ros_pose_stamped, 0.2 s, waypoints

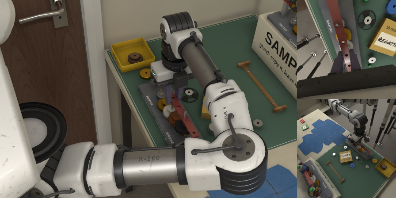R 612 190 85, 1 -1 -100, 100 -2 1, 17. Base. Camera 246 -487 908, 27 62 -74, 92 -39 1
pose: {position: {x: 0.6123, y: 0.1896, z: 0.0854}, orientation: {x: 0.714, y: 0.700, z: -0.001, w: 0.006}}
gripper: {position: 0.0174}
base: {forward: 0.0000, left: 0.0000, turn_left: 0.000}

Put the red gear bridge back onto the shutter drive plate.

pose: {position: {x: 0.6123, y: 0.1896, z: 0.0750}, orientation: {x: 0.714, y: 0.700, z: -0.001, w: 0.005}}
gripper: {position: 0.0001}
